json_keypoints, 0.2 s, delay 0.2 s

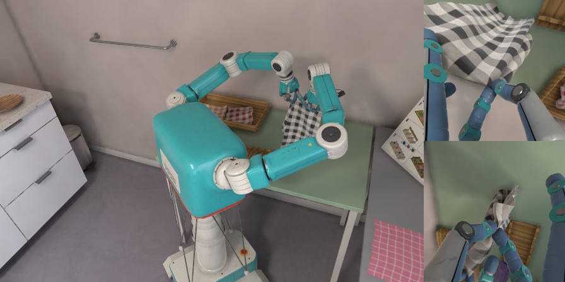R 524 -111 311, 26 19 -95, -97 6 -25, 0, tips 0 -5 123, 75 0 122, 0 5 121, -76 0 122. L 489 -2 313, 32 -2 -95, -94 -11 -31, 0, tips 0 5 124, 81 0 120, 0 -5 124, -75 0 122. Base. Camera -340 -948 1095, 31 72 -62, 88 -46 -9
{"right": {"points": [492.8, -133.9, 425.1, 533.2, -111.3, 313.9, 513.9, -110.2, 308.9], "thumb": [0.0, -5.5, 122.6], "index": [75.5, 0.0, 121.8], "middle": [0.0, 5.2, 121.2], "ring": [-75.6, 0.0, 121.8]}, "left": {"points": [450.6, 0.8, 426.4, 479.4, -2.7, 309.5, 498.3, -0.4, 315.8], "thumb": [0.0, 4.7, 124.3], "index": [80.9, 0.0, 120.0], "middle": [0.0, -5.4, 123.9], "ring": [-75.2, 0.0, 121.7]}, "base": [0.0, 0.0, 0.000]}

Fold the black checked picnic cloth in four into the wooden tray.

{"right": {"points": [492.5, -134.1, 426.9, 533.4, -111.5, 316.0, 514.1, -110.3, 310.9], "thumb": [0.0, 13.5, 109.2], "index": [75.7, 0.0, 121.6], "middle": [0.0, -18.9, 102.7], "ring": [-75.7, 0.0, 121.6]}, "left": {"points": [450.3, 1.5, 427.7, 479.9, -2.2, 311.0, 498.7, 0.0, 317.5], "thumb": [0.0, -18.9, 107.3], "index": [85.1, 0.0, 117.2], "middle": [0.0, 24.4, 99.1], "ring": [-75.6, 0.0, 121.9]}, "base": [-0.2, 0.0, 0.000]}
